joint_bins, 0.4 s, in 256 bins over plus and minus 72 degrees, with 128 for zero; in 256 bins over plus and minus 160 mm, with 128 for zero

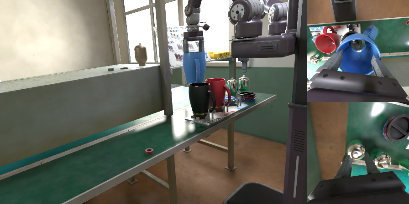R joints 42 66 18 56 0 41 -63, 437 -532 933, -1 1 -100, -35 94 1, 40. L joints -3 22 -4 137 -2 25 -10, 349 175 1124, -1 1 -100, 25 97 1, 86. Torso joints 868. Base. Camera -418 1100 1197, 75 -61 -25, -64 -76 -9

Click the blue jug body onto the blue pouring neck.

128 128 128 128 128 128 128 108 98 132 128 119 128 132 177 238 128 128 128 128
